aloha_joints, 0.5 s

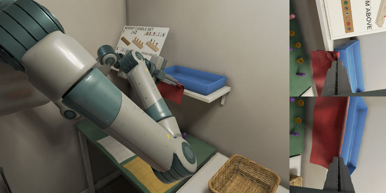R joints 32 29 -43 140 -3 -101 -39, 607 -176 435, 88 -3 -47, 47 -2 88, 2. L joints 24 -5 -41 127 -26 -98 118, 614 -4 435, 88 -3 -47, 47 -2 88, 2. Torso joints 915. Base. Camera -4 -648 705, 62 67 -41, 74 -68 0
[0.420, -0.092, -0.724, 2.222, -0.456, -1.704, 2.055, 0.02, 0.566, 0.503, -0.757, 2.445, -0.053, -1.765, -0.684, 0.02, 0.915, 0.000, 0.000, 0.000]

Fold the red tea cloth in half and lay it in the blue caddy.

[0.589, -0.218, -0.710, 2.177, -0.505, -1.837, 1.994, 0.01, 0.720, 0.537, -0.630, 2.464, 0.152, -1.821, -0.736, 0.00, 0.915, 0.000, 0.000, 0.000]
